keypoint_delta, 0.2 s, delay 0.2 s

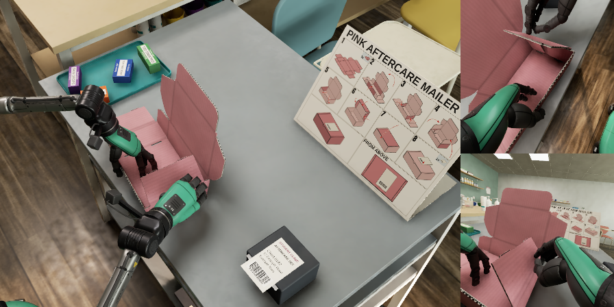R -122 989 691, -3 75 66, 74 -43 52, 0, tips 19 56 111, 20 77 128, 4 65 122, -13 83 122, -28 84 109. L -282 1037 783, -33 93 -14, -93 -34 -10, 59, tips 22 -47 123, 21 -106 124, -5 -136 115, -12 -106 122, -28 -104 102. Base. Camera 1895, 0 78 63, 100 0 0

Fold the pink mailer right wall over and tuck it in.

R491493519493543437499491520t496459513i502499497m500511503r500494500l500496500 L504510502496494499485497496t500499500i500500500m501499500r500500500 B500500500
